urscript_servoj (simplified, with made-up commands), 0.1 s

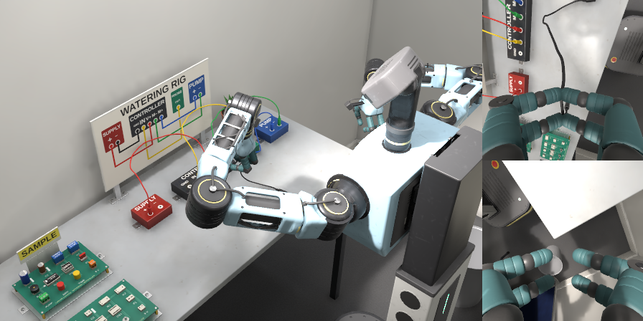R joints 107 96 -111 124 86 -87 59, 353 -388 110, 0 0 -100, 87 -50 0, 21, tips 19 -18 109, 19 19 109, -19 19 109, -19 -18 109. L joints 109 51 -90 119 97 -92 77, 437 162 251, 21 -1 -98, -96 -17 -20, 0, tips 19 4 110, 19 -6 111, -19 -5 111, -19 6 110. Torso joints 629. Base. Camera -473 1081 1340, 53 -56 -64, -73 -68 -2
right: servoj([1.8713, 1.6707, -1.9446, 2.1727, 1.5036, -1.5231, 1.0333])
right: rq_move(207)
right: set_thumb([0.019, -0.018, 0.109])
right: set_index([0.019, 0.019, 0.109])
right: set_middle([-0.019, 0.019, 0.109])
right: set_ring([-0.019, -0.018, 0.109])
left: servoj([1.9087, 0.8984, -1.5764, 2.0687, 1.6883, -1.6096, 1.3416])
left: rq_move(255)
left: set_thumb([0.019, 0.004, 0.110])
left: set_index([0.019, -0.006, 0.111])
left: set_middle([-0.019, -0.005, 0.111])
left: set_ring([-0.019, 0.006, 0.110])
set_torso([0.629])
set_base([0.000, 0.000, 0.0000])

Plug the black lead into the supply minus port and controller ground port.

right: servoj([1.8712, 1.6696, -1.9447, 2.1729, 1.5028, -1.5239, 1.0347])
right: set_index([0.019, 0.018, 0.109])
right: set_middle([-0.019, 0.018, 0.109])
left: servoj([1.8414, 1.0491, -1.6573, 2.0020, 1.6892, -1.5967, 1.1192])
left: set_thumb([0.019, -0.008, 0.099])
left: set_index([0.019, 0.011, 0.094])
left: set_middle([-0.019, 0.011, 0.094])
left: set_ring([-0.019, -0.011, 0.095])
set_base([0.000, 0.000, 0.0002])
